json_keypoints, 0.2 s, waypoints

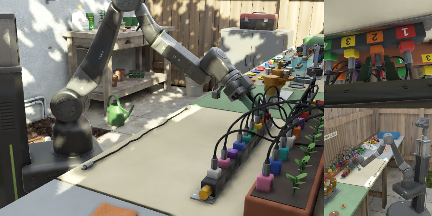R 585 -406 72, 36 -68 -64, 88 48 -1, 24. Base. Camera -136 -1300 405, 38 88 -28, 92 -39 1
{"arm": {"points": [542.2, -324.9, 148.9, 566.2, -416.8, 72.3, 604.8, -395.9, 72.0]}, "base": [0.0, 0.0, 0.000]}

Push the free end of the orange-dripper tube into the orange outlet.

{"arm": {"points": [538.4, -319.3, 152.6, 562.3, -411.2, 76.1, 600.9, -390.4, 75.7]}}
